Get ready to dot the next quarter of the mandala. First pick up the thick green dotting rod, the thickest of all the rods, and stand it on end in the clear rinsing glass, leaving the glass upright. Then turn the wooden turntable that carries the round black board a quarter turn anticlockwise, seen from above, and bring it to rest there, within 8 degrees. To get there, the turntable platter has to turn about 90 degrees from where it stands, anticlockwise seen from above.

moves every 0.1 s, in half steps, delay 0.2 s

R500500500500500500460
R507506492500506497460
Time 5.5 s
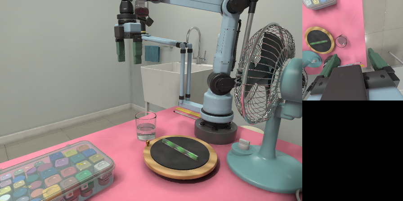C518 R478523431500600499435500576094

R515514481501518494460
R522524470498528491500
R528530464499536488465
R531532461499538488500
R531534461499538488500
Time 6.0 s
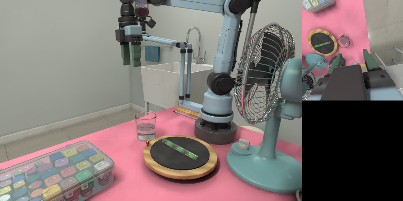C518 R482527426505600499448504585054

R529536462499538488500
R529536462497538487500
R529538462497540487500
R529538462499540488500
R528540464500540487500
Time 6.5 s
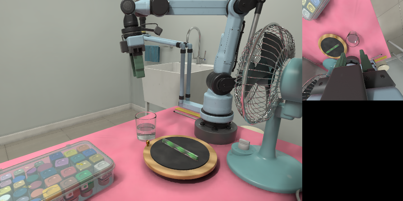C518 R488535418513599495475508597044

R529540465500538487500
R527540467497538487500
R529540465497538487500
R527542467499538488500
R527542467499538488500
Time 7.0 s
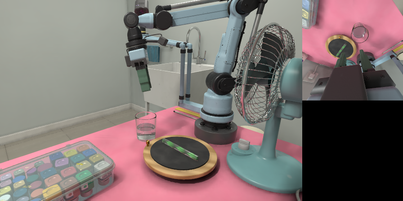C518 R496546409522597488512509599044

R526542468499540488500
R526542468499540488500
R526544468499538488500
R526544468497538487500
R524544469497538487500
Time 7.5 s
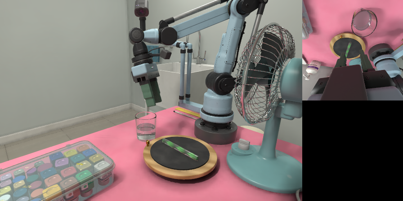C518 R503556401526594480544507589044

R524544469499538488500
R522542470499538488500
R519538473500534490500
R517530479500526493500
R513524485499514496500
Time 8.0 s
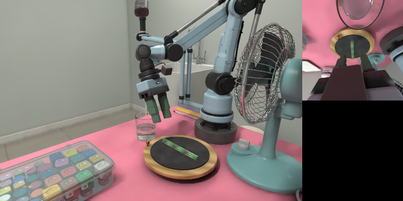C518 R508567393528591470570502571044

R508514491500506497500
hold
hold
R500500500
hold
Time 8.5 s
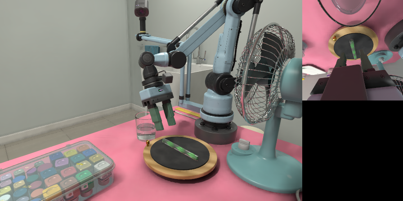C518 R510570391528591469575500566044

R500504500
R502516499
R503530498500502500500
R506538495
R508540497
R506536495
R505530496500502500480
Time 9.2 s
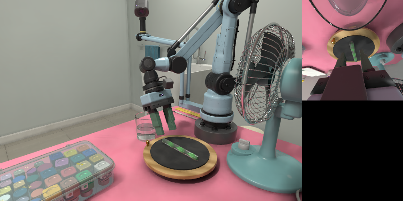C518 R511576390528591468576500565044

R502524496
R502516499
hold
R500502500
R500500500500500500476
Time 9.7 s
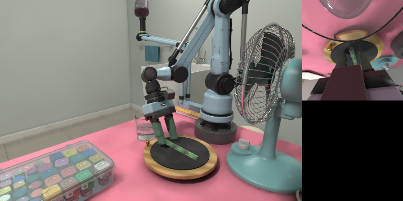C518 R512582390527591468576500565027

hold
hold
hold
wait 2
R500488500
R500474500
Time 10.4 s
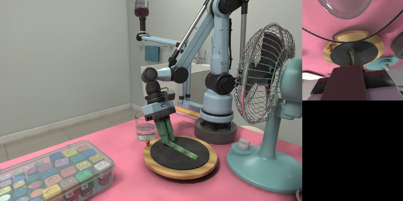C518 R512582390527591468576500565013

R498462501505500504500
R498458501512502509500
R497452502523504513500
R496450505529506518500
R495446506533508520500
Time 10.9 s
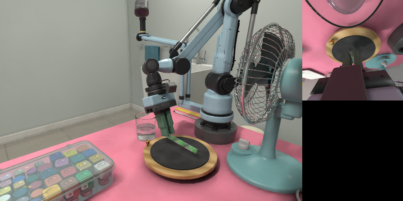C518 R512574390523594475577498564013

R493448508534508522500
R492448509536508520500
R491450512535506519500
R490450513533506520500
R488452517534506522500
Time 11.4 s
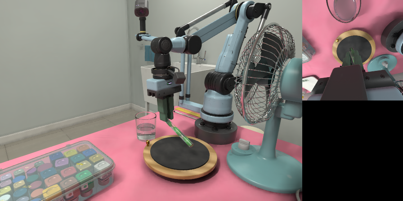C518 R510561392505600503581494558013

R486452518536508520500
R485454519536508520500
R483454521536508520500
R483458523534506522500
R479460526535506519500
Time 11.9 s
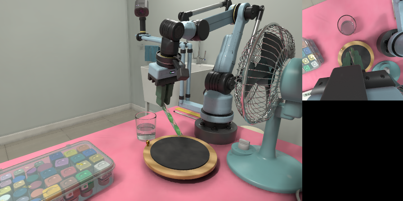C518 R507549397489594532586493551013

R479462529535508519500
R476464531536508520500
R474468532534506522500
R474472535536506520500
R472476536536508520500
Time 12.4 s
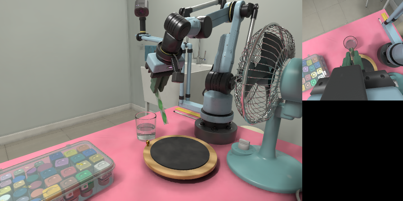C518 R501540404476577559590494544013

R472482539536508520500
R469488539534506522500
R471494538533506520500
R473498533528506517500
R481500527520504510500
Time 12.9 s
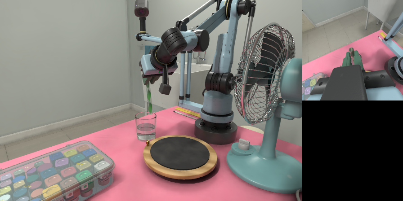C518 R494536413469552579593499537013

R487502520512502506500
R493502510
hold
hold
R500500500
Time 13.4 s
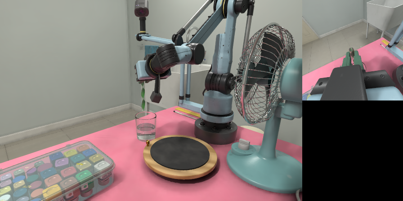C518 R491536417468542585594500535013

hold
R500510500
R500526500
R500544500
R500558500
R500564500
R500560500
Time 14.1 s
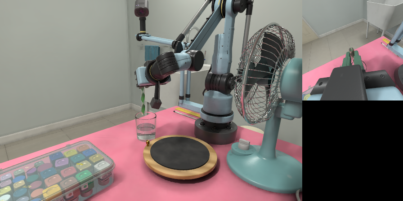C518 R491544417468542585594500535013

R500554500
R502546499
R502540499
R500534500
R500526500
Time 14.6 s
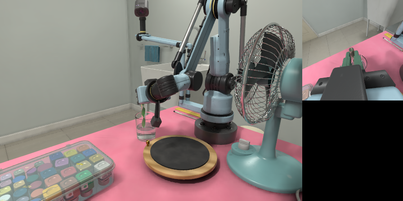C518 R491556417468542585594500535013

R500520500
R500512500
R500506500
hold
hold
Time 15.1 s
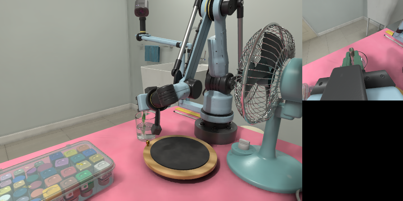C518 R491561417468542585594500535013

R499500498500500500531
hold
hold
hold
hold
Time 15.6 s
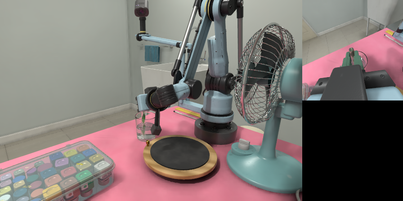C518 R491561417468542585594500535013

hold
hold
hold
hold
hold
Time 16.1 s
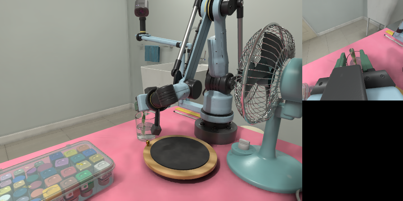C518 R491561417468542585594500535044

R500486500
R502472499
R502460499498498497500
R501456494492492493500
R500452490486486485500
